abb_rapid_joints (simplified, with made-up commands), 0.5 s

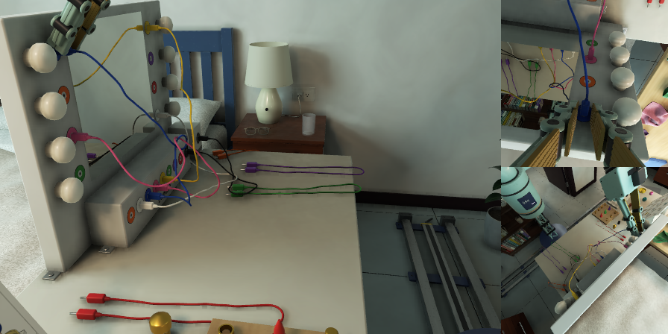R joints -17 42 101 81 -12 -67, 1001 227 404, 65 -1 -76, 1 100 -1, 21. Torso joints 327. Camera 585 869 479, 17 -90 -41, -98 -17 -2
MoveAbsJ [-17.1,41.8,101.0,81.0,-11.9,-67.4], v10, fine, tool0;
g_MoveTo 21.1;
Set_torso [326.6];

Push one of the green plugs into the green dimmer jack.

MoveAbsJ [-17.9,38.9,105.3,75.9,-12.7,-61.4], v80, fine, tool0;
